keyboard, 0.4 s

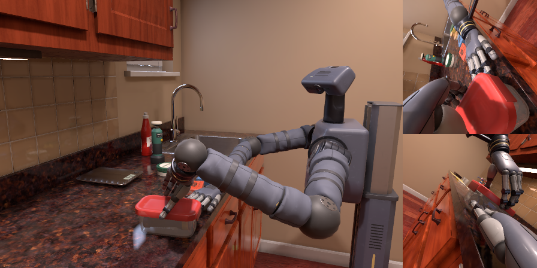R 5 451 881, -28 86 -42, -48 -50 -72, 27, tips 55 104 74, 26 140 101, 4 153 103, -18 145 97, -40 121 88. L -83 345 781, -49 86 13, -20 4 -98, 94, tips 14 13 123, 21 -96 125, 4 -96 126, -13 -91 122, -28 -91 109. Camera 1329, 0 19 98, 100 0 0

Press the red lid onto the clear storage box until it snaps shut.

R> r1 s1 x1 middle 0 -1 -1 L> f3 k2 j1 x15
